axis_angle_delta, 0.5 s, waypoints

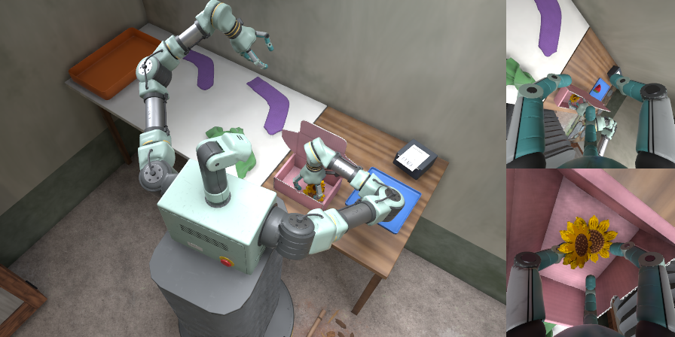R 413 -152 48, 1 0 -100, -99 17 -1, 66, tips 0 -41 147, 35 20 146, -36 20 146. L 620 148 425, 35 -50 -79, 78 -31 54, 66, tips 0 41 147, 35 -21 147, -35 -21 147. Base. Camera -411 -343 1345, 51 27 -81, 44 -90 -2

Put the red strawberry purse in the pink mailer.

right position: 0.4 -0.3 7.5; gripper: 6.6; thumb: 0.0 -0.1 -0.1; index: 0.0 0.0 0.0; middle: 0.0 0.0 0.0
left position: 0.0 0.0 0.0; gripper: 6.6; thumb: 0.0 0.0 0.0; index: 0.0 0.0 0.0; middle: 0.0 0.0 0.0
base: 0.0 0.0 0.0
